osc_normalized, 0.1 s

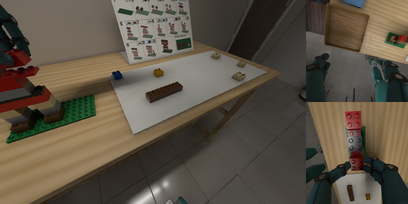R 480 31 930, -2 1 -100, 97 -24 -2, 25, tips 0 -22 144, 12 21 146, -12 21 146. L 441 400 1123, 0 0 -100, 0 -100 0, 126, tips 0 75 145, 12 -74 147, -12 -74 147. Base. Head -39 46. Camera 169 -51 998, 54 -44 -72, -63 -78 0

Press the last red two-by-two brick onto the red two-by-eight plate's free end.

[0.000, 0.005, -0.006, 0.000, 0.000, 0.000, 0.83, 0.000, 0.000, 0.000, 0.000, 0.000, 0.000, 0.000, 0.000, 0.000, 0.000, 0.000, 0.000, 0.000, 0.000, 0.000, -1.00, 0.000, 0.000, 0.000, 0.000, 0.000, 0.000, 0.000, 0.000, 0.000, 0.000, 0.000, 0.000, 0.000, 0.000]
